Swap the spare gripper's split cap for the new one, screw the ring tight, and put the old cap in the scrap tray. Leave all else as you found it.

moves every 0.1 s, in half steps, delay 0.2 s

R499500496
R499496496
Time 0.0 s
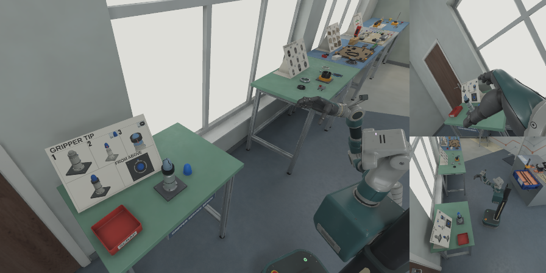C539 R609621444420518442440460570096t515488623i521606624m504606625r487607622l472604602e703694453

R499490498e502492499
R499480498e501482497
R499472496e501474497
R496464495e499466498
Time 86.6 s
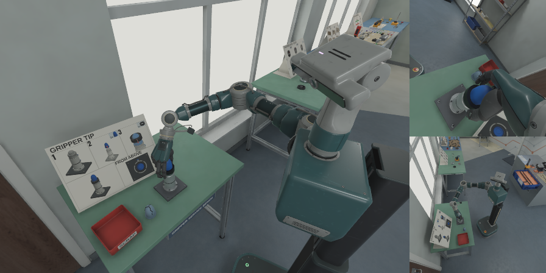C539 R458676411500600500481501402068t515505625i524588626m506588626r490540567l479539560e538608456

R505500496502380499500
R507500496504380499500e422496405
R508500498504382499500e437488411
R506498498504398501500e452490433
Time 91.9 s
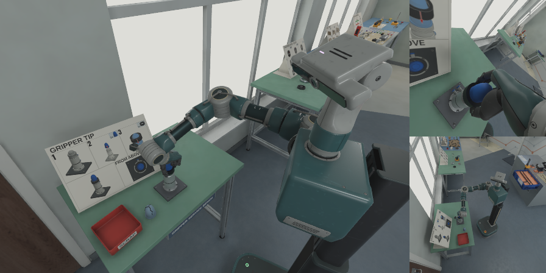C539 R460677412501600500539499592048t510515624i524579625m506576625r489543556l478542551e514603432

Rt506509499i499495499m500496499
Rt499500500i501500500m500500501
Rt500499500i500501500m500501500
Rt501499500i500502500m500502500
R499482498t502499500i500502500m500502499
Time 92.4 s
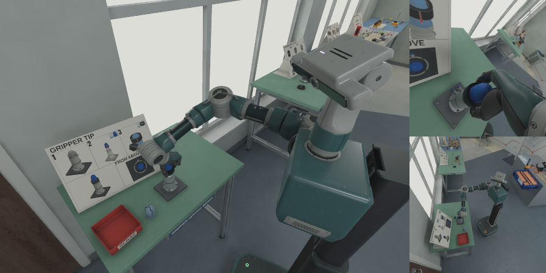C539 R460677412501600500540499592050t509513624i524580625m505577625r489543556l478542551e514603432

R501458497t502498500i500503500m500503500
R501434497t503492500i500508500m500510500r500499502l500499501e505456503
R503418495t505488500i500511500m501513500r500498506l501498505e503436495
R499418484501496504500t504492500i500507500r500499504l500498504e501436489
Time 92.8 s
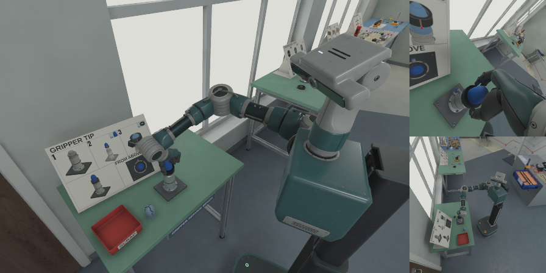C539 R460669412500600500540499592060t511509624i524585625m505583625r490543556l478542551e515598433

R493432464505488509500r501497504l500500504
R485452438508476518500r501498504l501499504
R477468413509466529500l501499504
R475486399508458537500r500500502
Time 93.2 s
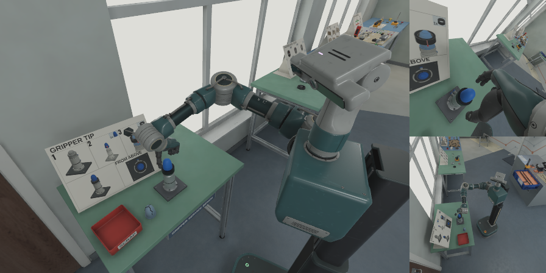C539 R458655408495600503535499594076t515501624i524592625m506592625r490540562l478540556e515588431

R475502399507454542500r500500502
R480528416503452543500l500500501
R485560440499450544500r499501501e500552519
R491588465495452544500e513598548
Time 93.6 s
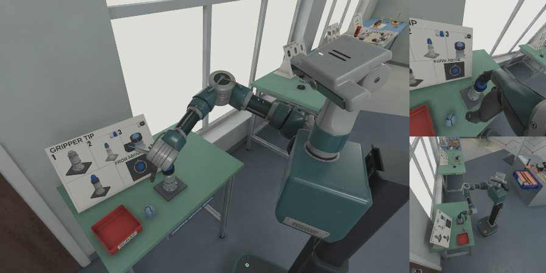C539 R451653387467594502503499600076t515501624i524592625m506592625r491539565l479539559e513585425

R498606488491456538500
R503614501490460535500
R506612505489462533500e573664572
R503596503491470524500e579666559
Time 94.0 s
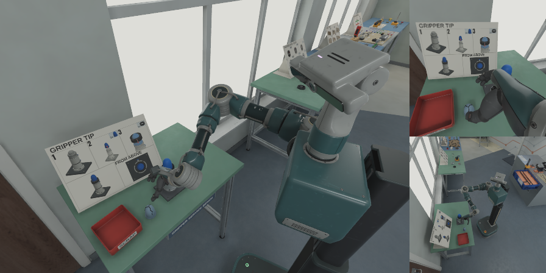C539 R449672380444581482469500595076t515501624i524592625m506592625r490540566l478539560e514601432

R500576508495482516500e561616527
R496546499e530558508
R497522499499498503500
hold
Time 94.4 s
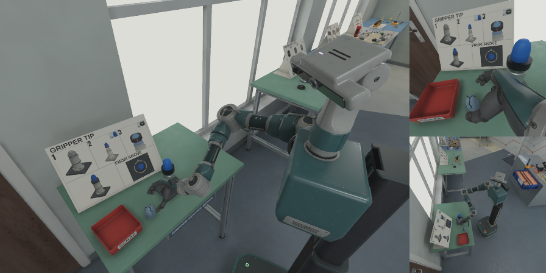C539 R449690379437570466451499587076t515501624i524592625m506592625r490540566l478539560e527630441

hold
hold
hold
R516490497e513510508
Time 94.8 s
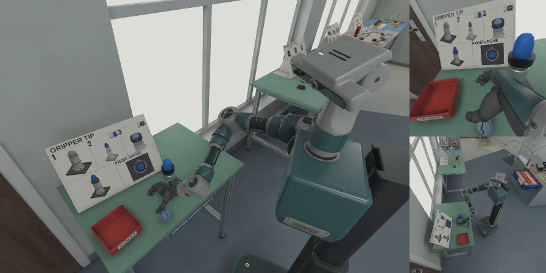C539 R448691379437569465451500587076t515501624i524592625m506592625r490540566l478539560e528631442

R536482493501498497500e528522516
R562486489503496497500e546542521
R577496486503496497500e560558517
R565510486e555560508
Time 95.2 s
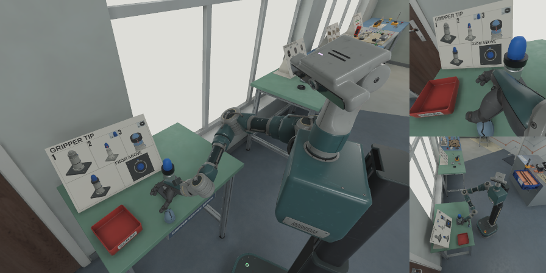C539 R455688378439571465450500586076t515501624i524592625m506592625r490540566l478539560e533636445

R536516489501498497500e537546499
R514514491e520526498
hold
hold
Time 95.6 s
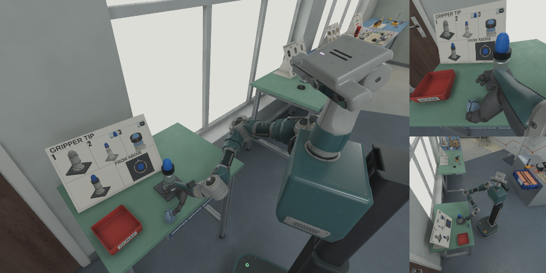C539 R465690376440572464449500586076t515501624i524592625m506592625r490540566l478539560e541645445

hold
R508514491t500505500i500497500m500497500
R510530484t500510500i500492500m500491500
R502544480t500513500i500488500m500488500e512540479
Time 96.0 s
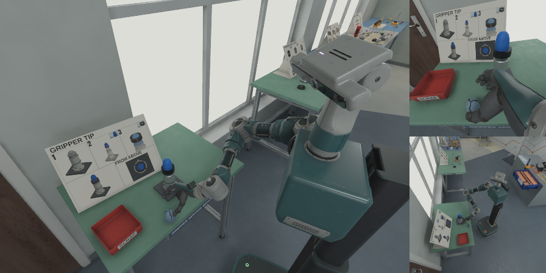C539 R465692376440572464449500586075t515502624i524591625m506592625r490540566l478539560e542646445

R492550482t500504500i500499500m500499500e513544475
R487544485t501513500i499495500m500495500r500500499l501500498
R486532490t500503500i500496500r500500501l501500500
R494518494t500506500i500495500r501500500l500500499
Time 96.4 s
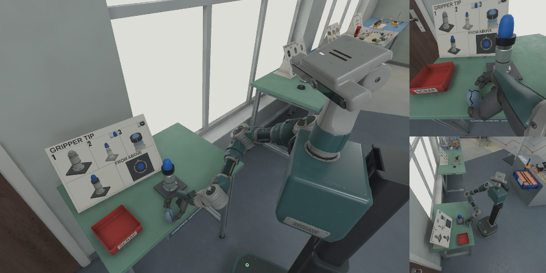C539 R465701373441572464448500586057t515512624i524584626m506584625r490540566l478539560e544653441

Rt501515497i499490499m500491498r500501497l500501498
R501500497t500498500i500499500m500499500r500500501l500500501
Rr500500501l500500501
Rt499490501m500503501
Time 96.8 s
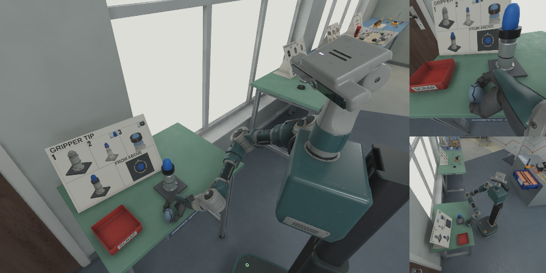C539 R463704372440572464448500586036t516524623i523574625m506576624r490541564l479540558e544655438

Rt500499501i500499500m500500501
Rt500505500i500495500m500495500
R500500500500498500500t500506500i500495500
Rt500505500i500495500m500495500
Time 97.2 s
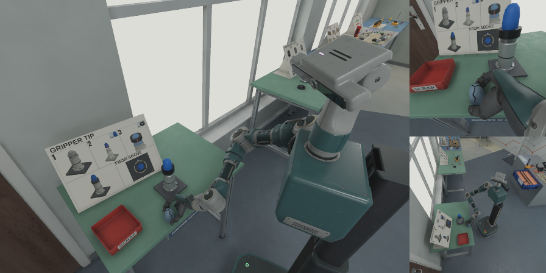C539 R463704372440572464448500586044t515517625i524576626m506577625r490540566l478539559e544655438

Rt500503500i500499500m500499500
Rt500507499i500497499m500497499r500500498l501500499
Rt501511498i500495499m500495499r500500497l501500497
Rm500495499r500500497
R501498497i499495499m500494498r500500497l501500497
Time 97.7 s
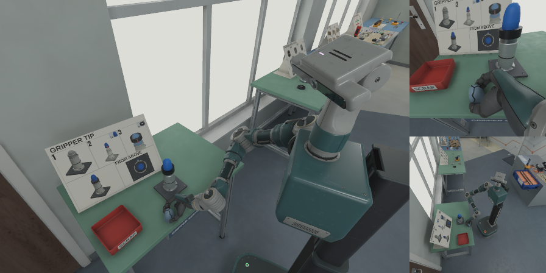C539 R463704372441572464448500585035t515522624i524571625m506573625r490540565l479539559e544655439

R503482497m500494499r500500497
R504462499t500506499i499496500m500495499r500500497l500500498
R487446493501494502500t500505499i500498500m500497500r500500497l500500498e483472512
R462440485501482502500t500504499m500498499r500501498l500501498e471458513
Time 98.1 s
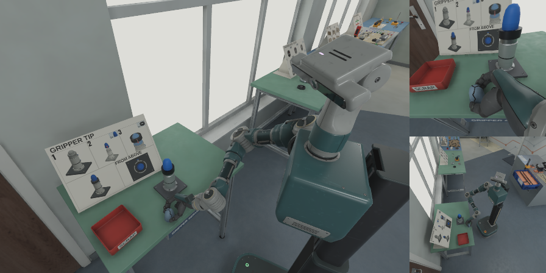C539 R463702372441572464448500585032t515524624i523570625m507571625r490540561l479539555e544654440

R433446473500468500500t500502500i500499500m500499500e461448510
R413458464501458497500t500501500i500499500r499501501l500501501e455444504
R404468461500452500500i501500500r499501502l500500502e448442495
R400474460500450500500t500501500m500499500r500500503l500500502e446442488
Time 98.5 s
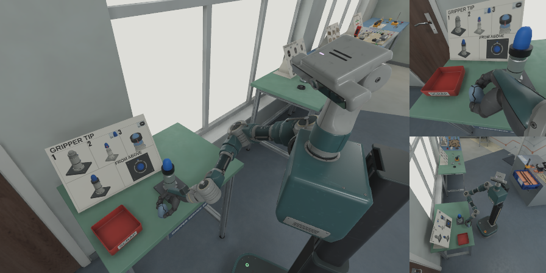C539 R453691368447572454434500575033t515523624i523570625m507571625r491541558l479540553e536644441

R400482460500450500500i500501500l500499502e440440475
R399490458500450500500t500501500r500499502l500499502e431432459
R408496462500456500500r500500502l500499502e429428447
R422500466498462501500t500501500m500500499r500500502e429422434
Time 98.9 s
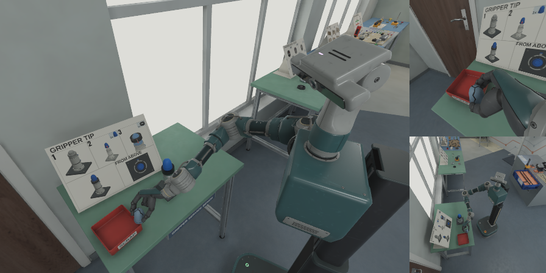C539 R433687359468572439412500547034t515522625i524571625m507572626r490541562l478540556e522631435

R437504472498470501500l501500501
R455514483501480502500r500500501
R472520492503490501500i500499500m499498500
R491514497t500503500
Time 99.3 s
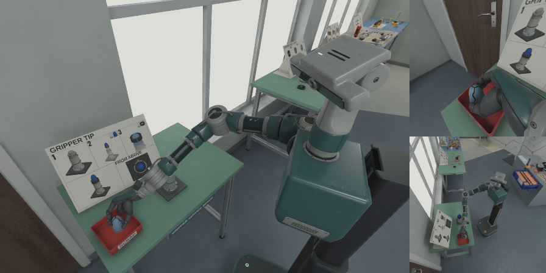C539 R417687352485571432402501522035t515522625i524571625m507573625r490541564l479539558e509615420

Rr500500499l500500499
R504502501500500500500i500498499
hold
R501500497i500499500
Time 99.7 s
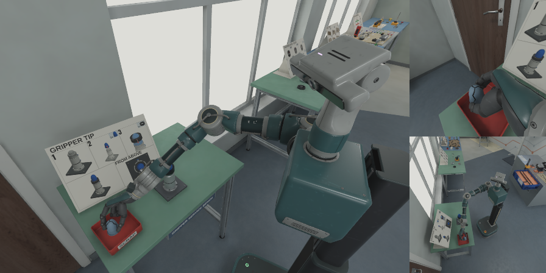C539 R415690352487572432402500519034t515522625i524571626m506572626r490541564l479539557e507614416

Rl500500501
Rt500502499r500500501
hold
hold
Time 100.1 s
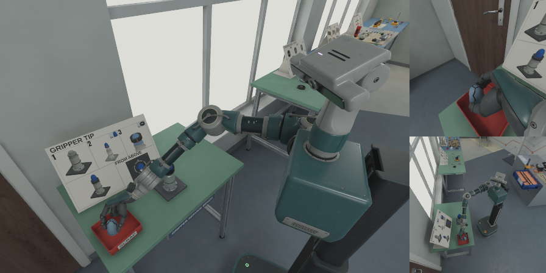C539 R415690352487572432402501519034t515522625i524570625m506572626r490541563l479539557e506614416

R506500498
Rt500503500
hold
Rr500500499
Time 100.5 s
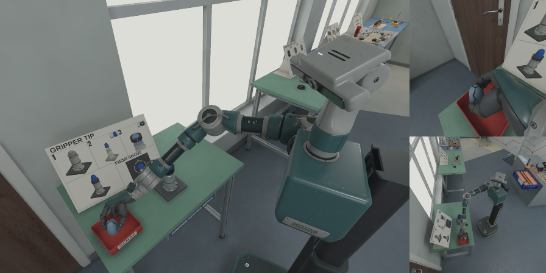C539 R415690352487572432402501519034t515522624i524570625m506572625r490541564l479539558e507614416

Rl500500499
hold
R500510500t500502500
R495526504r500500501l501500501
R495540504
